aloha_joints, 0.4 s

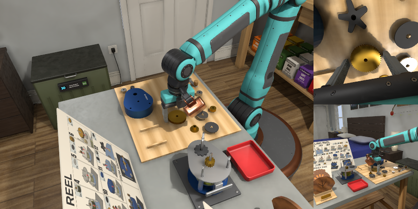R joints -15 -14 122 0 71 -75, 485 110 872, 0 0 -100, -100 0 0, 82. Camera 750 708 1510, -22 -71 -66, -94 33 -4
[-0.257, -0.240, 2.135, -0.005, 1.247, -1.313, 0.74]

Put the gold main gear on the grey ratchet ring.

[-0.257, -0.241, 2.136, -0.005, 1.247, -1.313, 0.53]
